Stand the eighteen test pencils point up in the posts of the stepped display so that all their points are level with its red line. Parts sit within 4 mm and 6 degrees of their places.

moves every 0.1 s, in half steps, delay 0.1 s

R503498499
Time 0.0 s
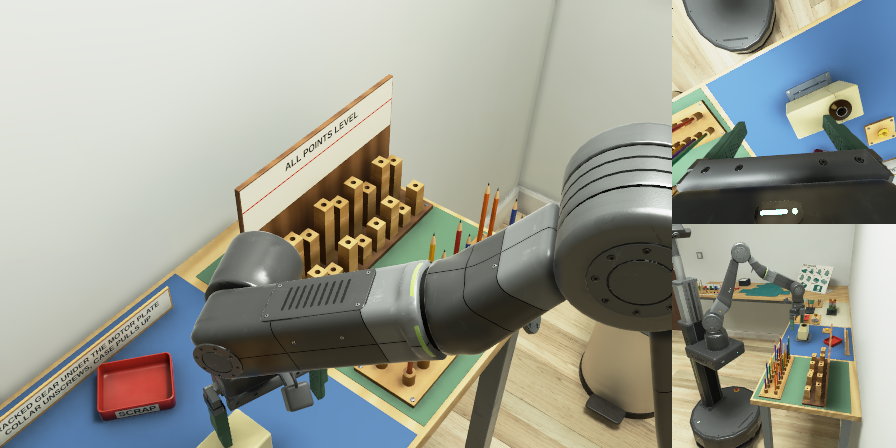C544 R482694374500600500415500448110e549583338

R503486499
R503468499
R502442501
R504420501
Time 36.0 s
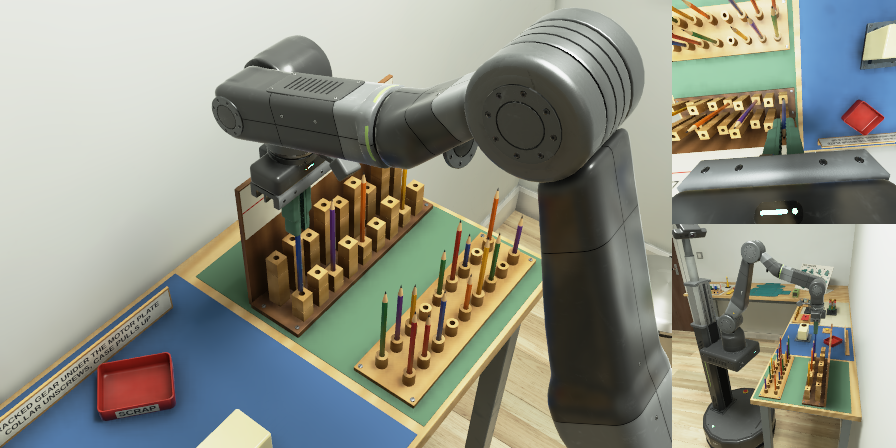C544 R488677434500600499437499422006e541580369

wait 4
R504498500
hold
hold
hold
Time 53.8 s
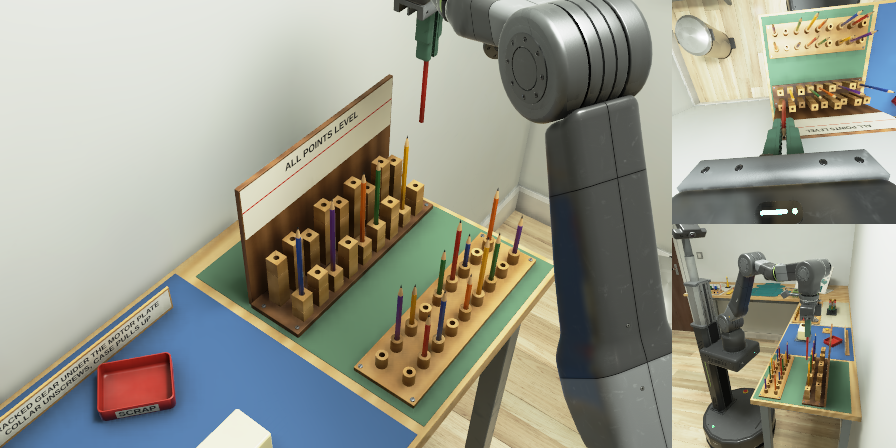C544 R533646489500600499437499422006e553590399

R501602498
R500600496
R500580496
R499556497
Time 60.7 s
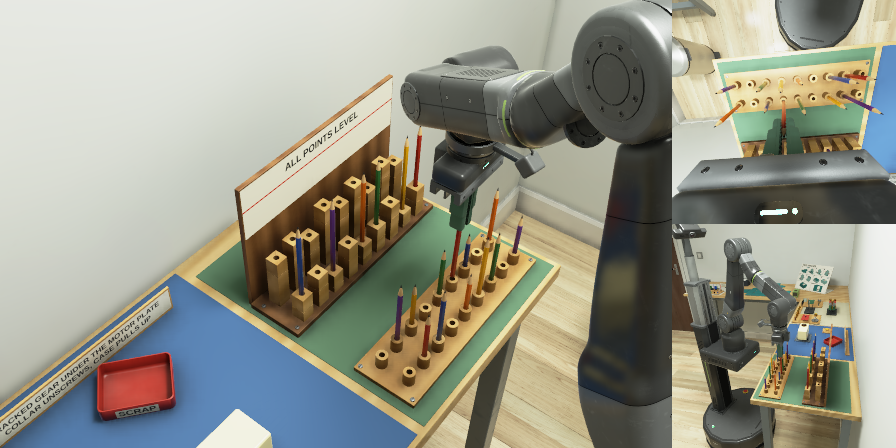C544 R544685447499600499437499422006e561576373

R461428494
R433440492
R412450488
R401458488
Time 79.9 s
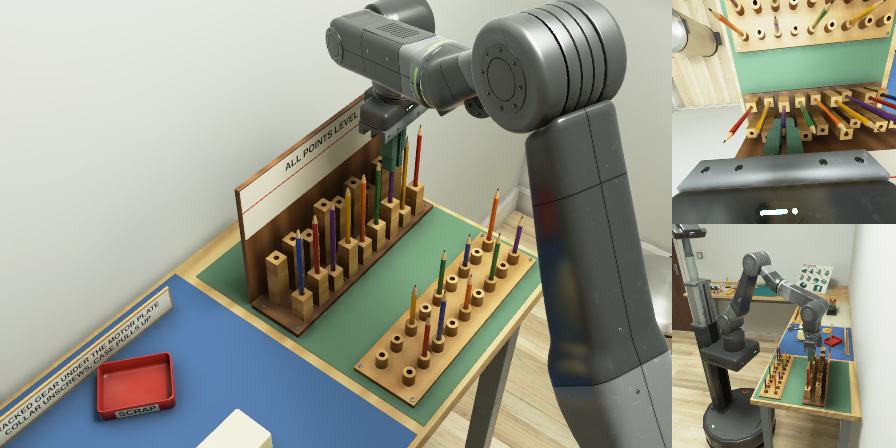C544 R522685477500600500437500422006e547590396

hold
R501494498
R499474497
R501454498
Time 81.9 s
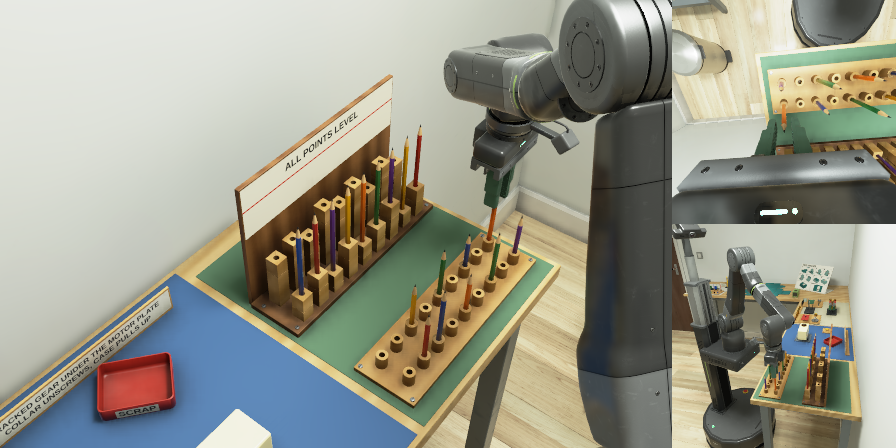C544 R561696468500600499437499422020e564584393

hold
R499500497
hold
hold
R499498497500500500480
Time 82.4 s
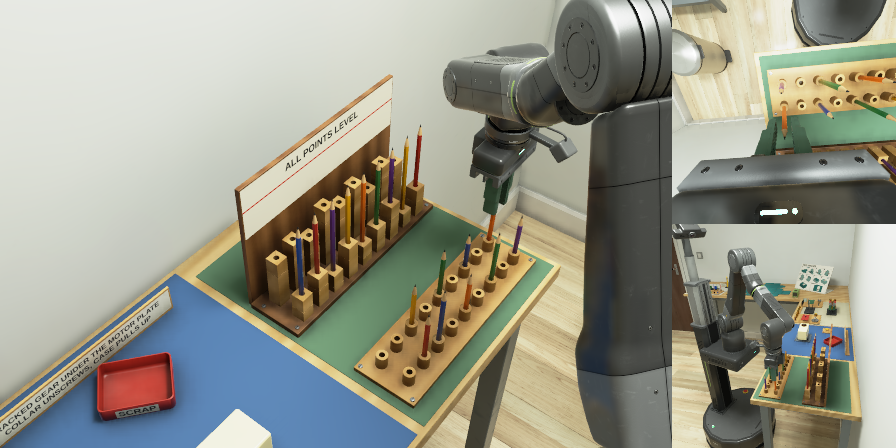C544 R561698468500600500437500422020e563585394

hold
hold
hold
hold
hold
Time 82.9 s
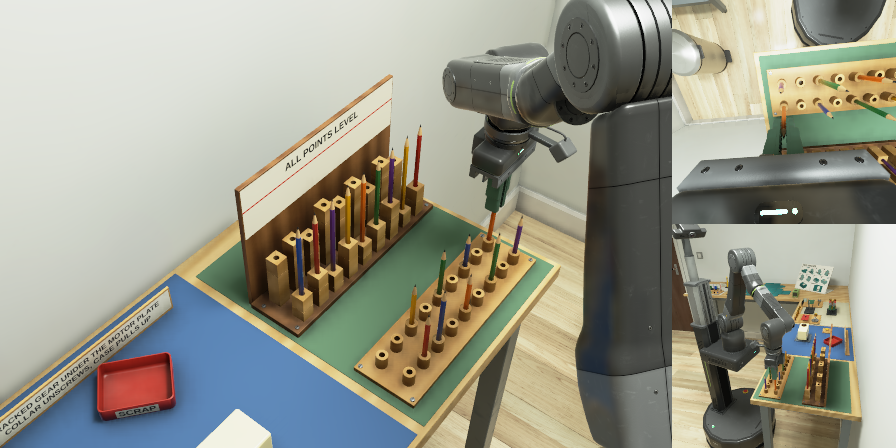C544 R561698468500600499437499422006e563585394

R502494496
R502476496
R499452497
R496426498
R493408501
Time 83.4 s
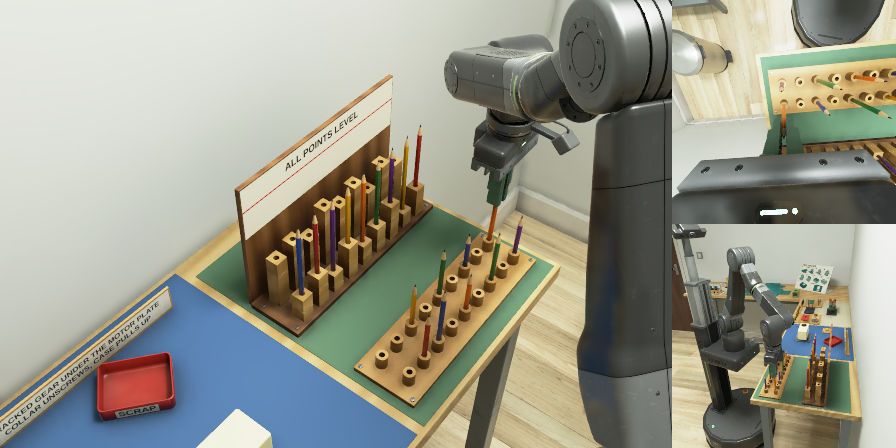C544 R561693468500600500437500422006e564583391

R480402504
R465406508
R452414512
R443418517
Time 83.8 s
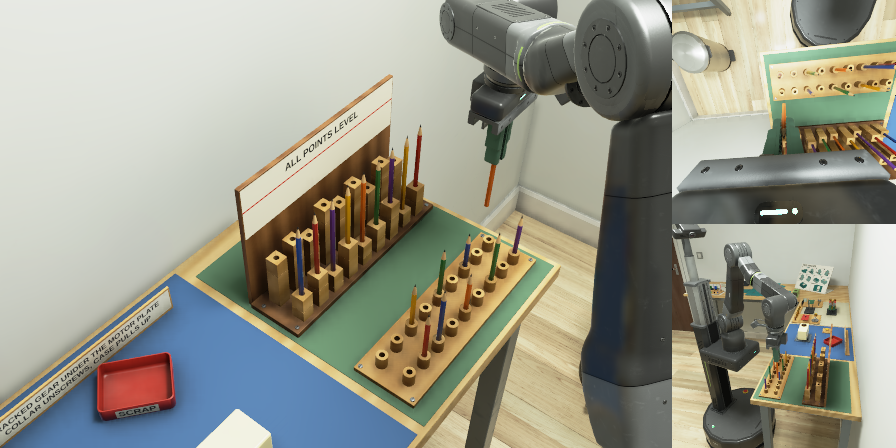C544 R557673469500600500437500422006e564580384

R434426521
R427432522
R422440522
R417448524
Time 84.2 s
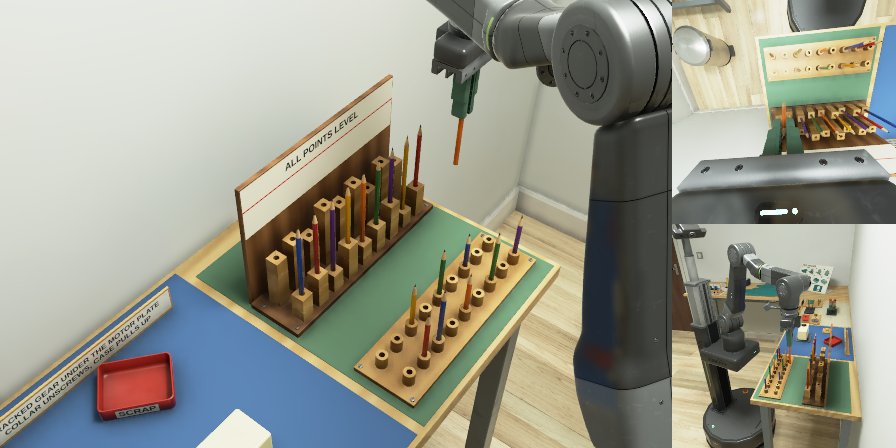C544 R543657474500600499437500422006e560581385

R412458526
R411472528
R417496524
R428522520
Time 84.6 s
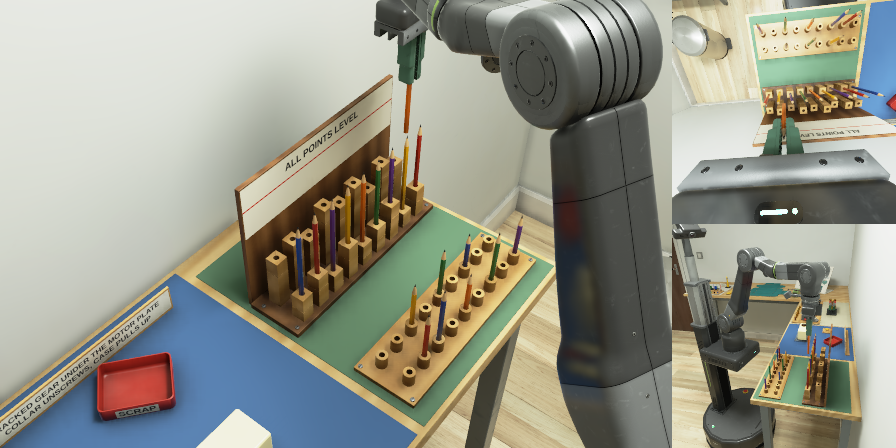C544 R524648480500600499437500422006e550587392

R454554513
R478582505
R496592500
R499590497
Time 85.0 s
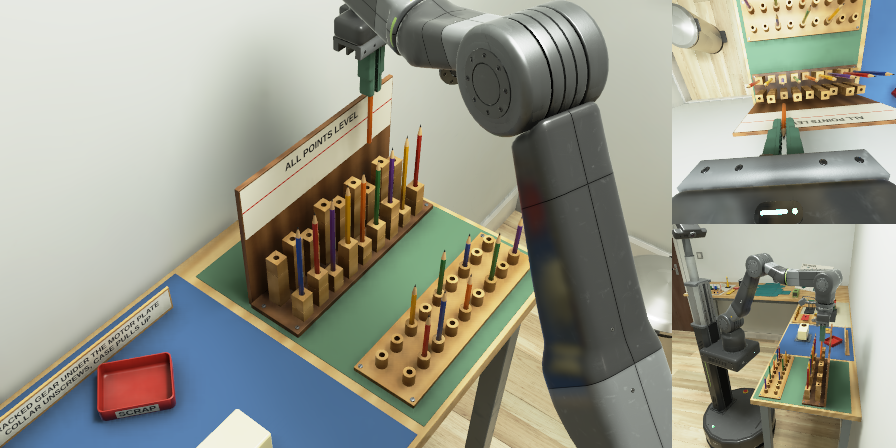C544 R513659484500600499437499422006e544592397

R501570498
R501548498
R501528498
R502514496
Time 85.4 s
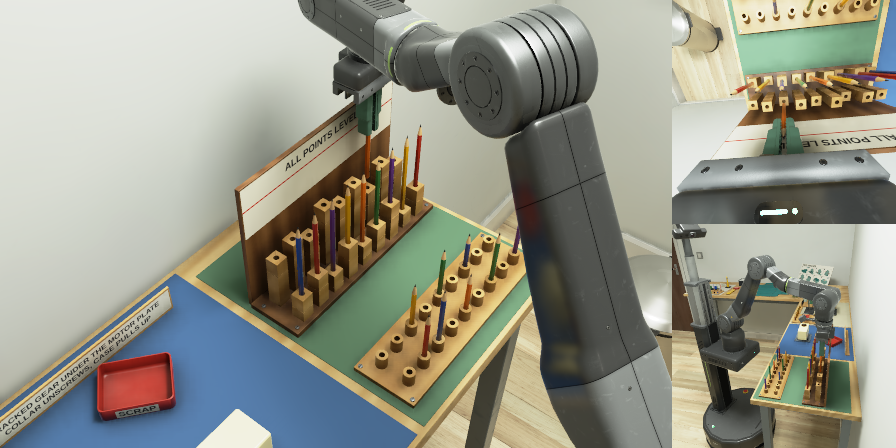C544 R513675484500600499437499422006e543594399

R501504498
hold
hold
hold
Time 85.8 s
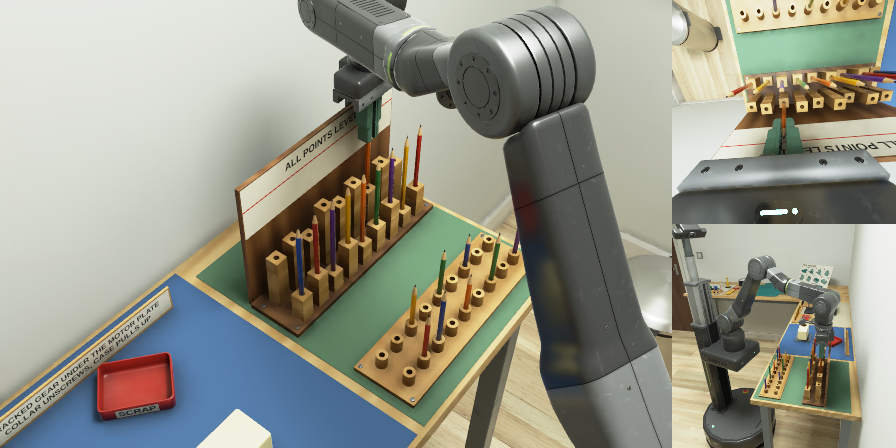C544 R513677484500600499437500422006e542594400

R502502496
R501508498
R501512498
R501516498
R502522496
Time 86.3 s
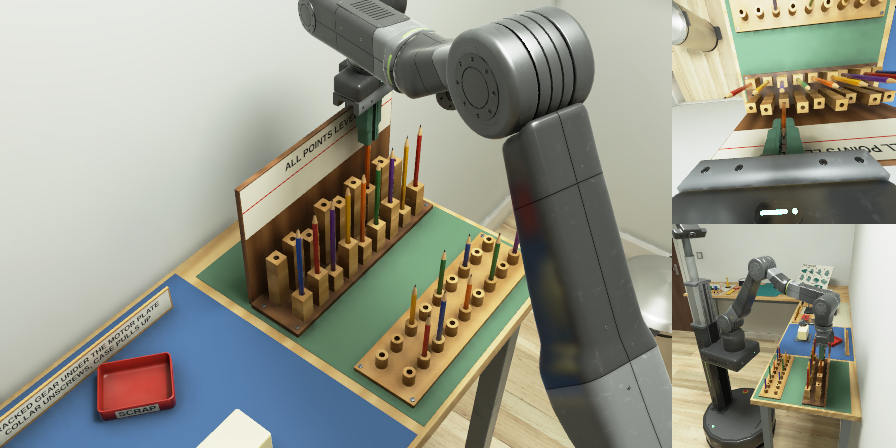C544 R513679484500600499437500422006e542595400

R501528498
R501524498
R501518498
hold
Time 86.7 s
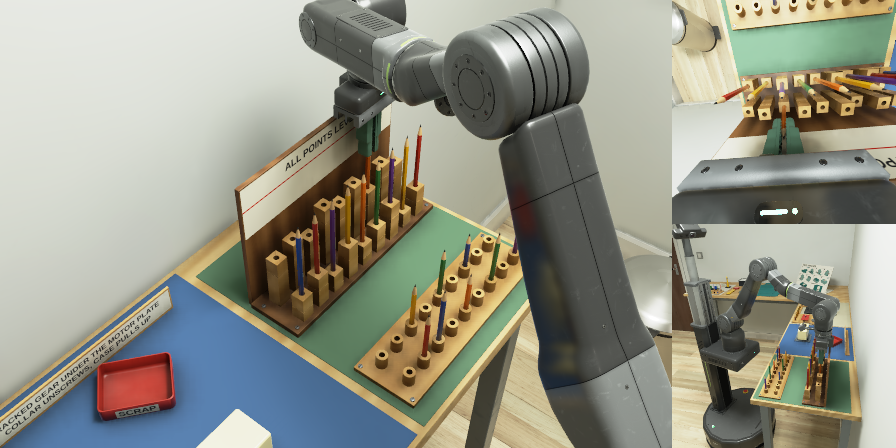C544 R513684484500600499437499422006e542596401

hold
hold
R499498497500500500514
hold
hold
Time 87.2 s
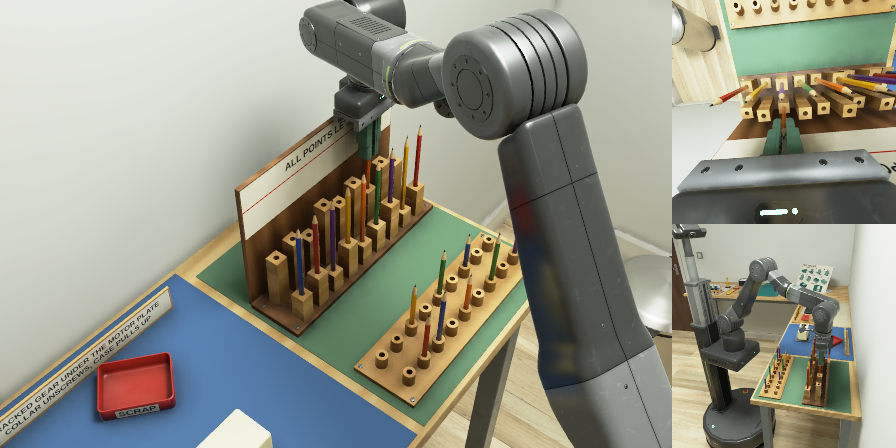C544 R513685484500600499437499422006e542596401

hold
hold
hold
R501486498
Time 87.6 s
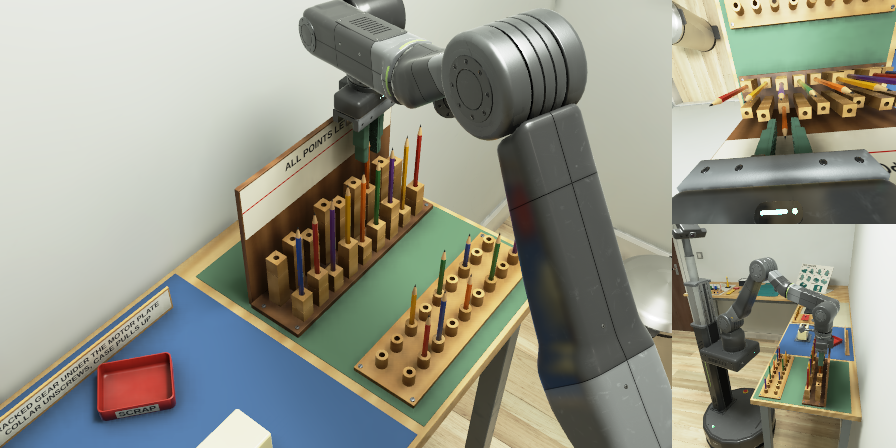C544 R513685484500600499437499422020e541596401

R501462498
R503438495
R505422489
R510424469
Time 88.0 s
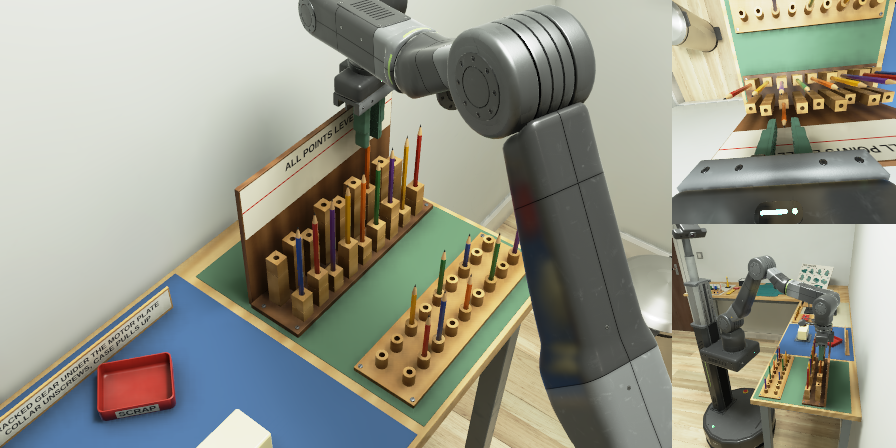C544 R513676483500600499437499422020e543594400

R522444437
R532464411
R536482398
R537498396500500500500
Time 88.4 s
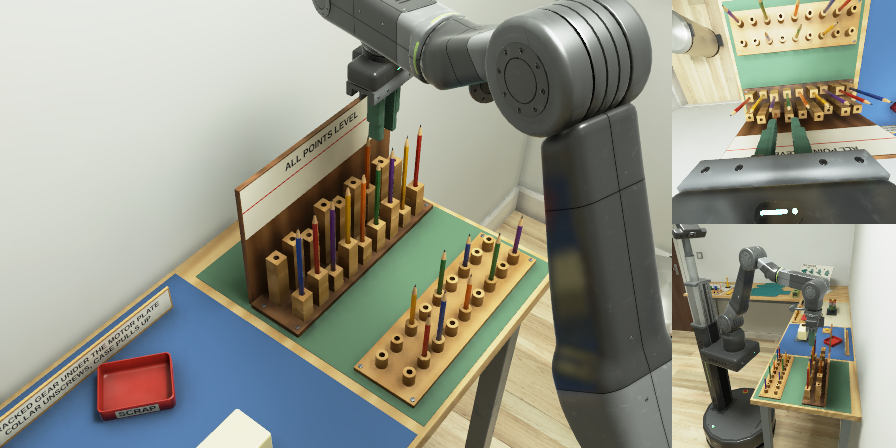C544 R518665469500600500437500422020e549585387

R537510396
R537516396
R537522396
R536528398
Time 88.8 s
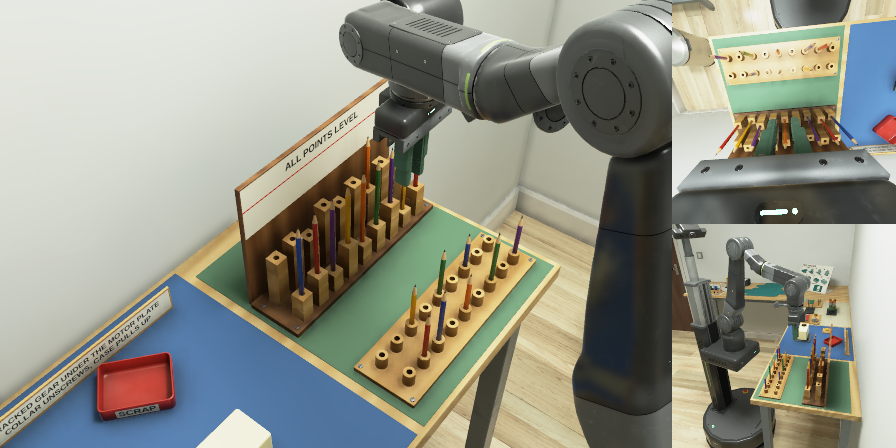C544 R526668447500600500437500422020e558575369

R535534401
R534546408
R533558414
R523570434
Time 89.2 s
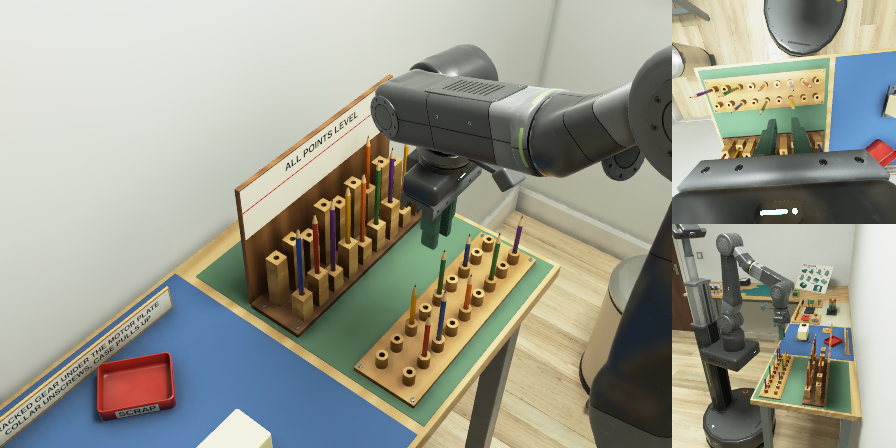C544 R534677426500600500437500422020e566571355

R513582464
R504582487
R500568496
R501546498
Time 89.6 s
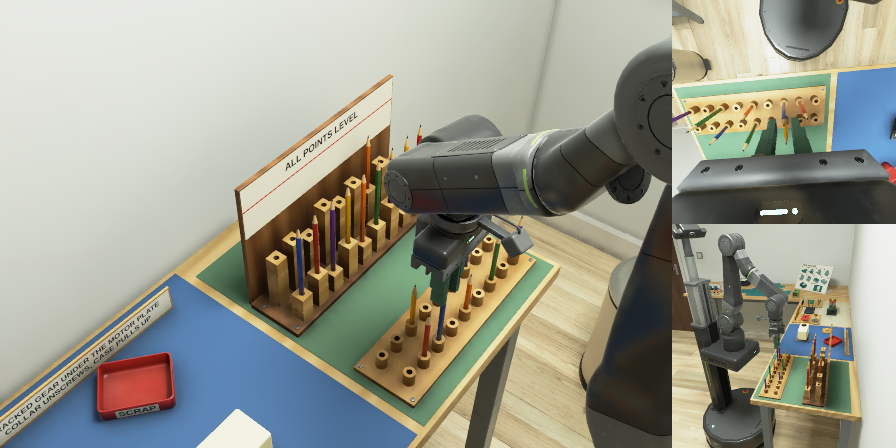C544 R536694419500600500437500422020e564571356

R500526500
R500512500
hold
hold
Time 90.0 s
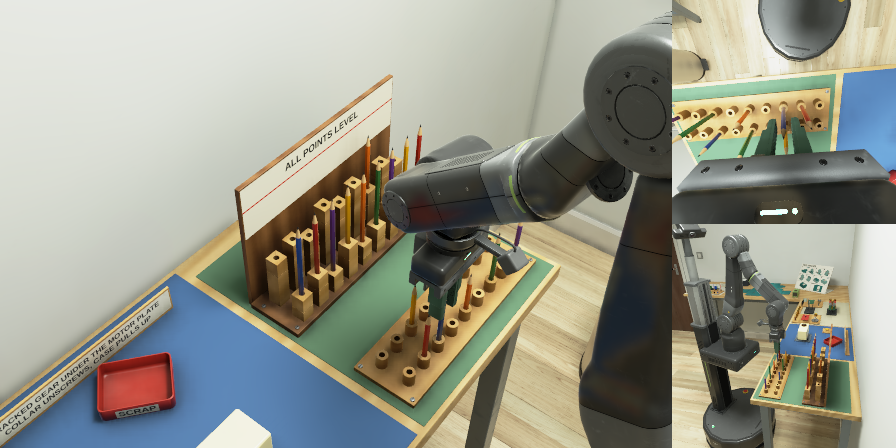C544 R536700419500600500437500422020e560573361

hold
R501498498500500500480
hold
hold
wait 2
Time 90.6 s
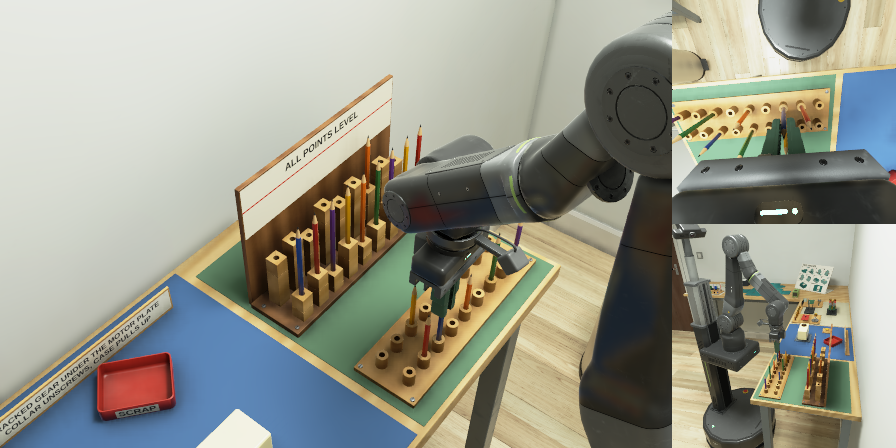C544 R536699419500600500437500422007e560573361

hold
R500486500
R500464500
R501436498
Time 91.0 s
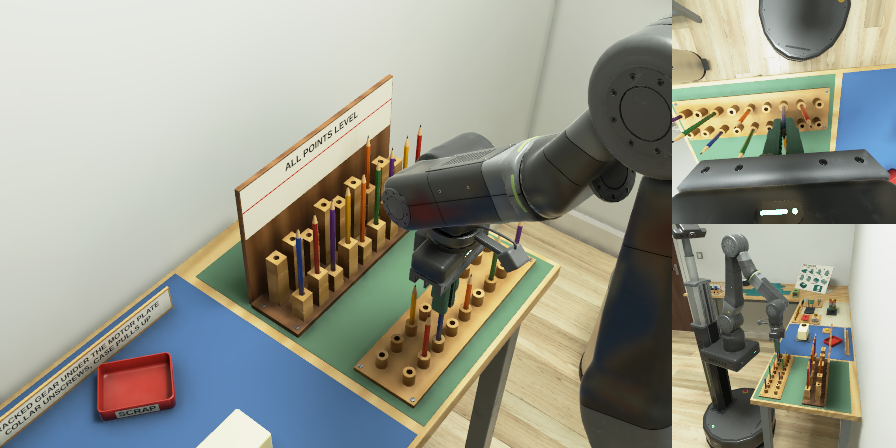C544 R536697419500600500437500422006e561572360

R502410496
R497396501
R493392505
R481398515
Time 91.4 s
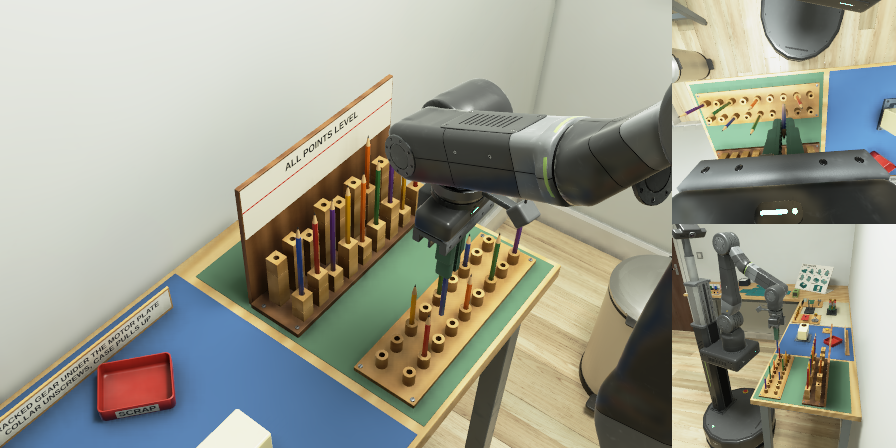C544 R536678419500600500437500422006e569570350

R464408529
R446420543
R434432553
R427444558
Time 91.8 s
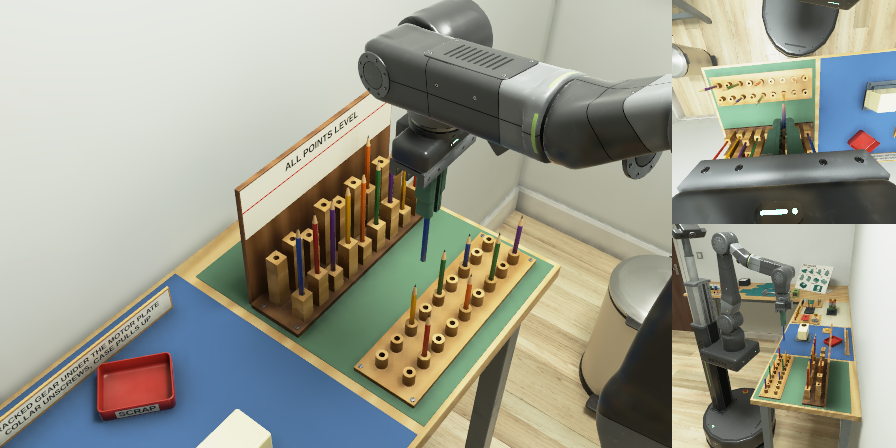C544 R527658426500600500437500422006e570570348

R424456561
R420466563
R419474565
R417490566
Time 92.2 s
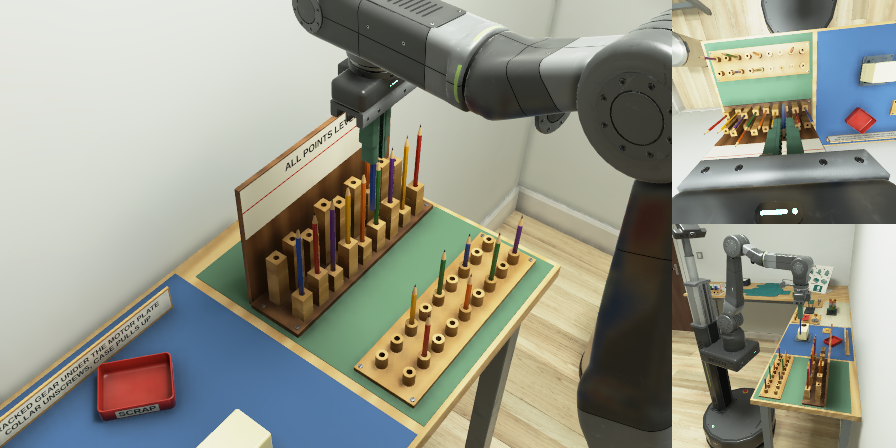C544 R510649440500600499437500422006e559573360

R417506566
R427530558
R445558544
R467580526
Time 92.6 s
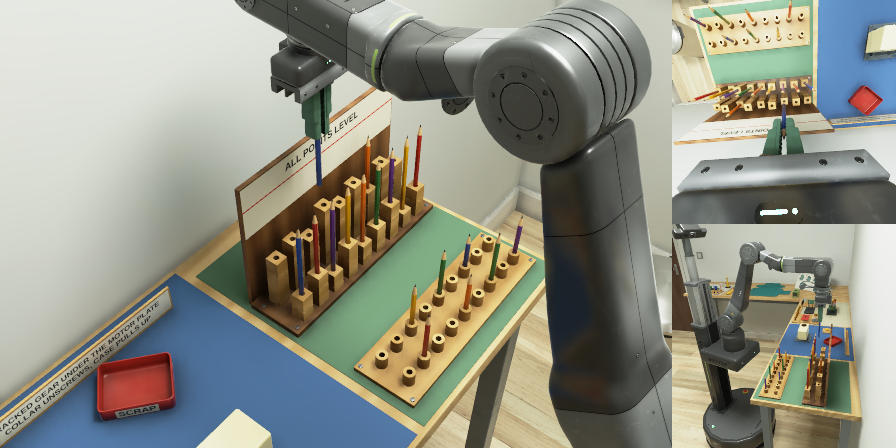C544 R493653453500600499437499422006e544581375

R487594509
R498590499
R503568499
R503544499
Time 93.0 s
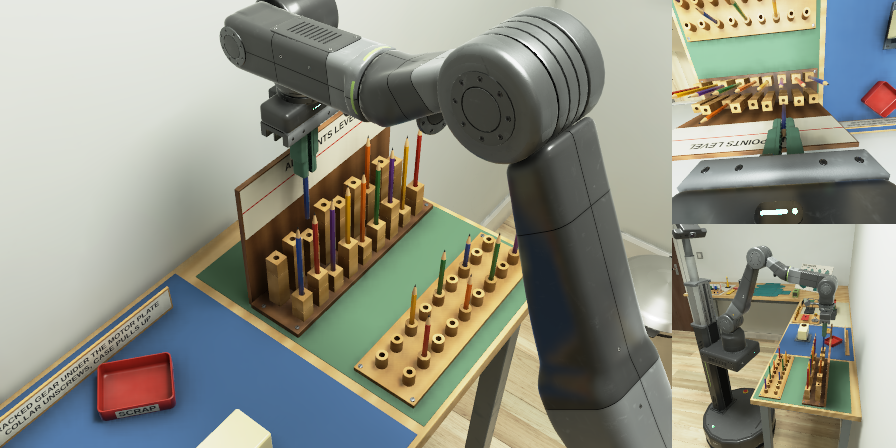C544 R490672456500600499437499422006e538585381

R503524499
R502510496
R501502498
hold
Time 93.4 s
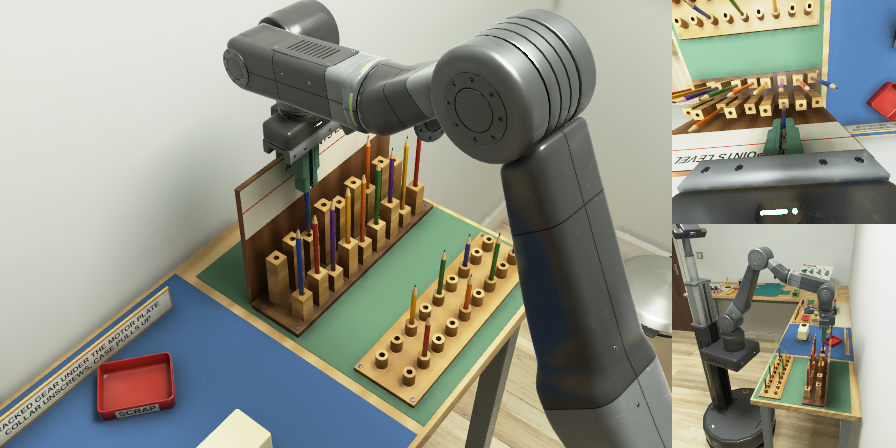C544 R490677456500600499437499422006e537586382

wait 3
R501504498
R501508498
R501512498
R503516499
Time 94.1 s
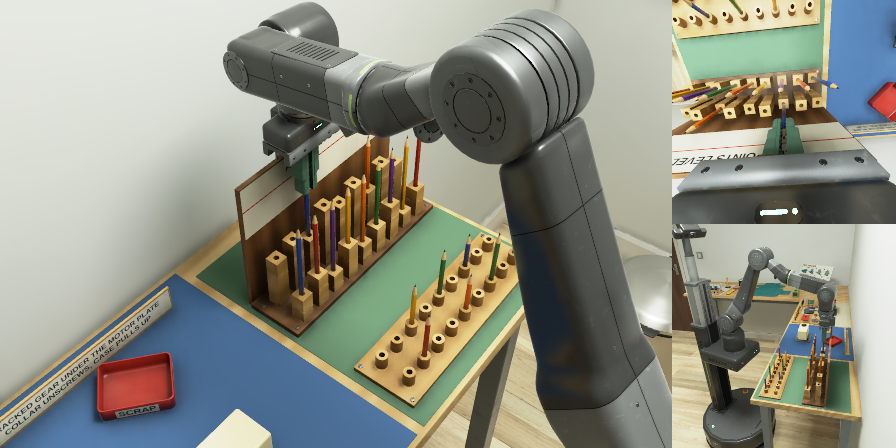C544 R490678456500600500437500422006e537587383

R503522499
R501528498
R501526498
R501518498
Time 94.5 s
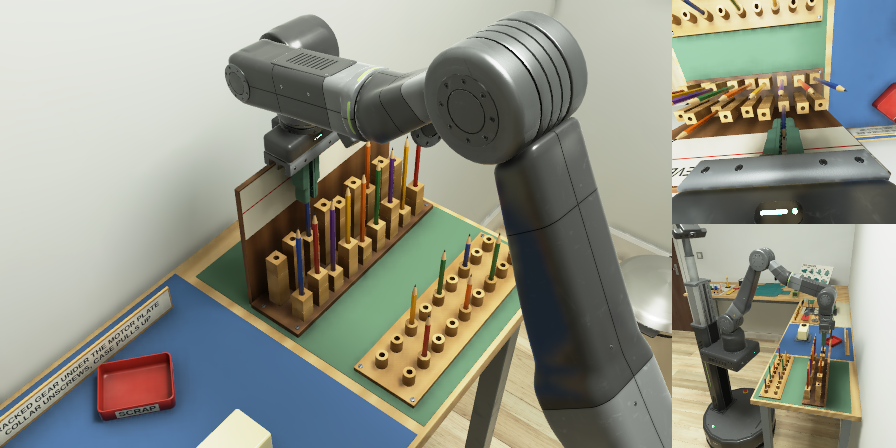C544 R490683456500600499437499422006e535588384

hold
hold
hold
R503500499500500500514
hold
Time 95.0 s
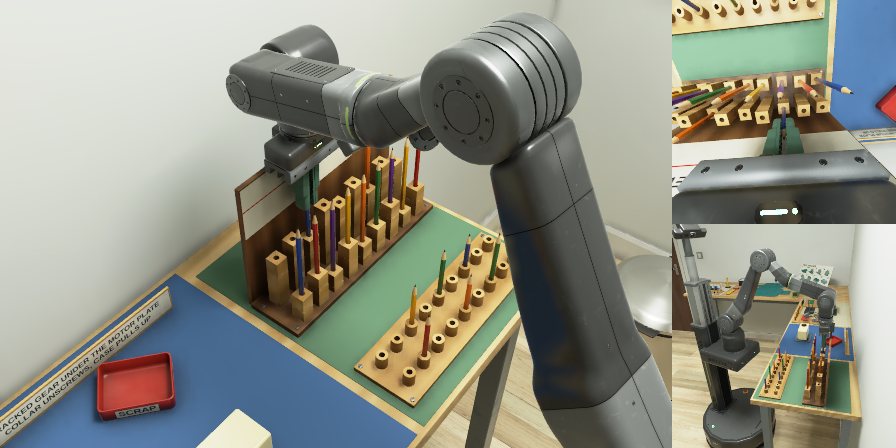C544 R490685456500600500437500422006e535588384

hold
hold
hold
hold
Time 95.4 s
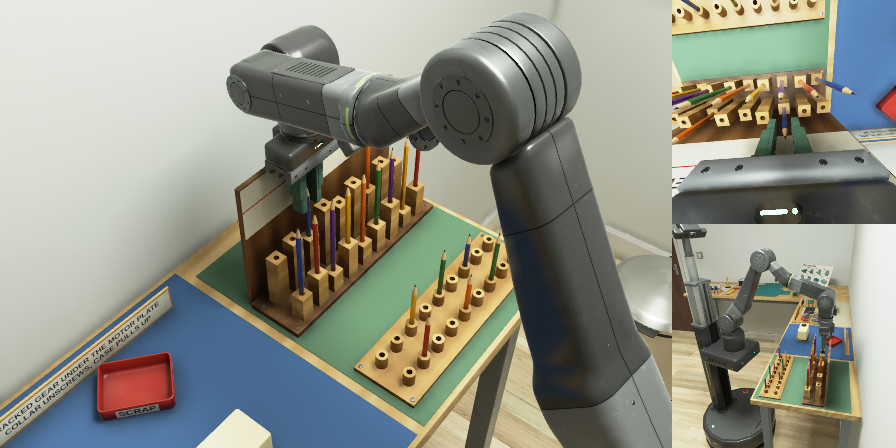C544 R490685456500600499437499422020e535588384

R501484498
R501460498
R504438497
R509422495
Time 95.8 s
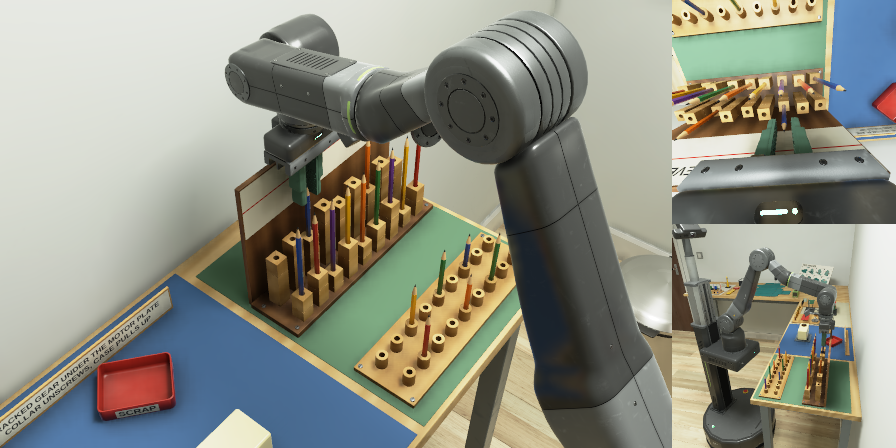C544 R490680456500600500437500422020e536587383

R532426493
R567444490
R595468488
R606486487
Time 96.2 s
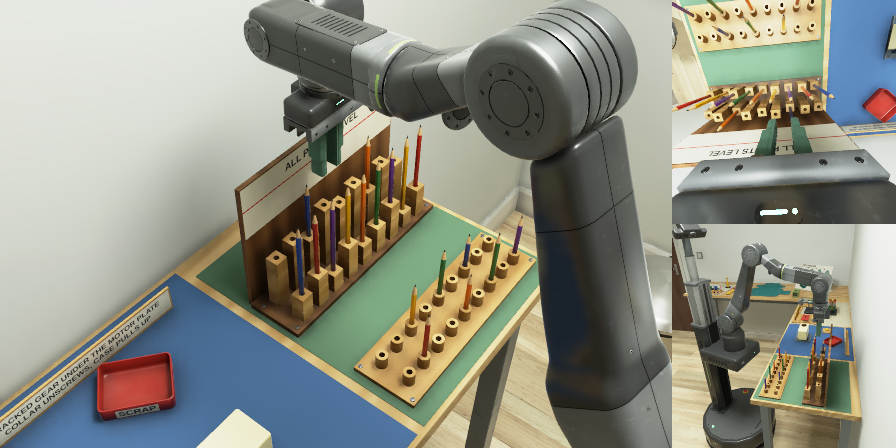C544 R500666454500600500437500422020e543582378

R610500484
R610510484
R608518484
R607524485
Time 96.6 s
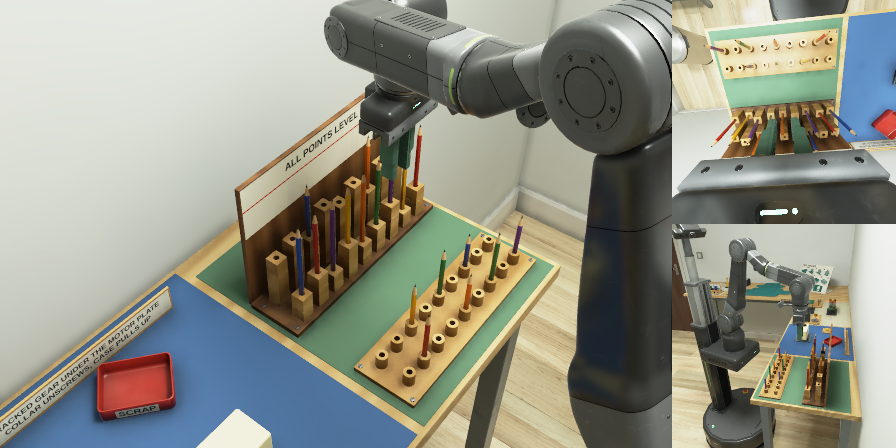C544 R524667452499600500437499422020e555576372

R605530485
R604538484
R598548486
R589558486
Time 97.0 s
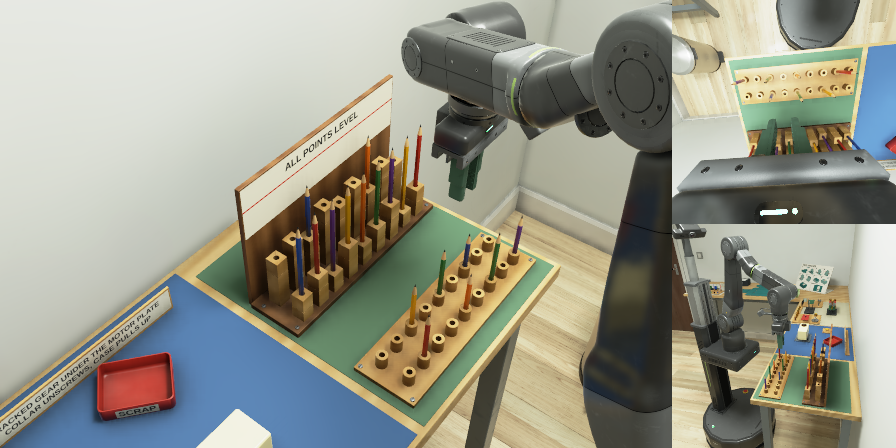C544 R546675448499600499437499422020e564574368

R568572489
R538584494
R514582498
R503566499
